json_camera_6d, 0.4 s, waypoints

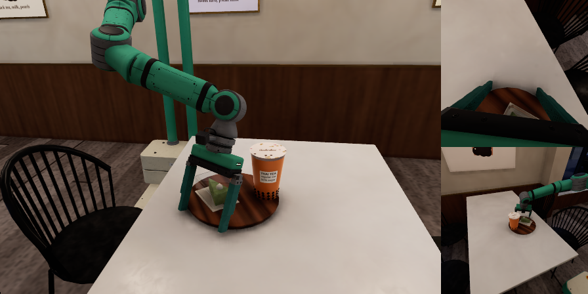R -45 169 753, -24 97 11, -77 -26 59, 122. Camera 1249, -3 -90 -43
{"arm": {"position": [-0.045, 0.169, 0.753], "rotation": [-0.594, -0.052, -0.803, -0.769, -0.257, 0.585], "gripper": 0.122}}

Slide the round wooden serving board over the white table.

{"arm": {"position": [-0.004, 0.147, 0.798], "rotation": [-0.591, -0.045, -0.805, -0.772, -0.258, 0.581], "gripper": 0.122}}
